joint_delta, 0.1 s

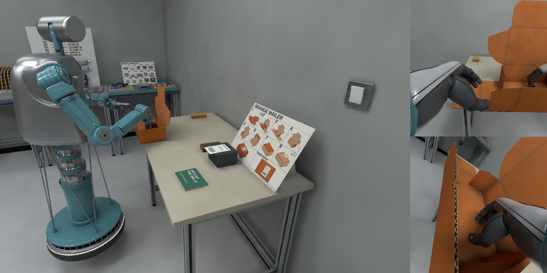R joints 31 12 -37 96 -146 71 165, 475 -24 797, 0 1 -100, 58 82 1, 37, tips 16 25 123, 21 78 125, 4 75 125. L joints -28 42 -3 133 8 -26 77, 381 225 860, 38 -62 -68, -91 -36 -19, 45, tips 15 -17 125, 21 -77 125, 4 -77 125. Torso joints 299. Base. Camera 309 -1383 1366, 33 86 -40, 93 -36 1

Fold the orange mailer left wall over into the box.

R499501496491498502497505t500494501i500498500m500500500 L615471401452494457471501t500500500i500500499m500501501 B500500500
